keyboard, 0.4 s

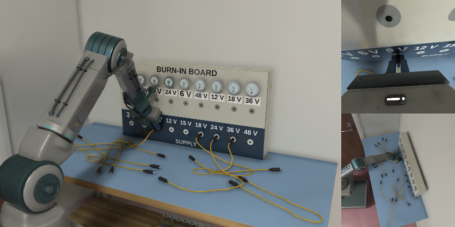R -72 469 1365, 30 76 58, 88 1 -47, 11. Base. Camera 545, -1 29 96, 100 2 0

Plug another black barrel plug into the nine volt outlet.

> a1 z15
